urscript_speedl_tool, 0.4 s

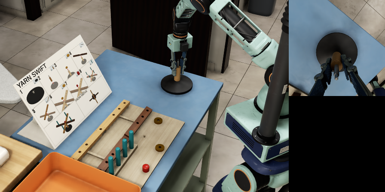R 159 1104 1591, 0 100 -1, 91 1 42, 26. Base. Camera 1191, 0 62 79, 100 -1 0

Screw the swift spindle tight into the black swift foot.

speedl(in_tool([0.000, 0.000, 0.003, 0.01, 0.01, -0.01]), a=5)
rq_move(177)
set_base([0.001, 0.000, -0.001])
